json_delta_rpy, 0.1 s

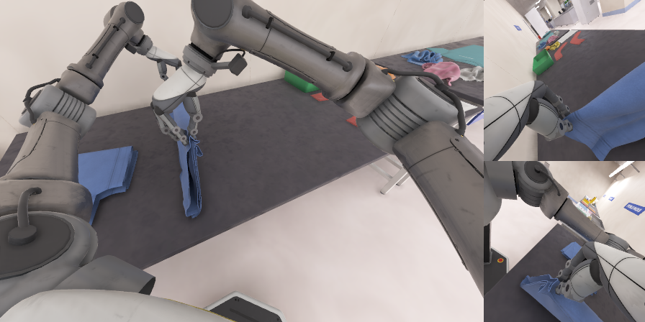R 391 264 224, 0 0 -100, -71 71 1, 0, tips 16 36 135, 25 52 135, 7 53 136, -11 52 131. L 711 523 168, -1 0 -100, -72 70 0, 4, tips 17 -40 134, 25 -60 137, 4 -59 136, -11 -52 132. Base. Head 20 46. Camera 131 32 484, 65 24 -72, 34 -94 0

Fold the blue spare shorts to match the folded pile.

{"right": {"position": {"x": 8.1, "y": -6.4, "z": -5.6}}, "left": {"position": {"x": 6.2, "y": -4.7, "z": -6.2}, "rotation": {"roll": 0.0, "pitch": -0.1, "yaw": 0.0}, "grip": 0.00}}
